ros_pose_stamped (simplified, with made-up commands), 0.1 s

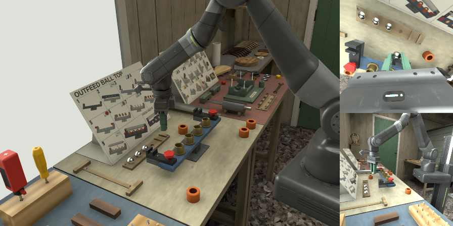R 605 142 112, 0 0 -100, 63 -77 0, 24. Base. Camera -100 785 633, 65 -62 -44, -71 -70 -4
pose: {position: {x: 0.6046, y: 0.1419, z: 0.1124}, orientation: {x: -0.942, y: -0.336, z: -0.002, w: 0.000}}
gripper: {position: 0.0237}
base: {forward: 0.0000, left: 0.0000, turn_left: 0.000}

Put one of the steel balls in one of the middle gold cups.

pose: {position: {x: 0.5589, y: 0.1267, z: 0.1287}, orientation: {x: -0.972, y: -0.235, z: 0.001, w: 0.003}}
gripper: {position: 0.0148}
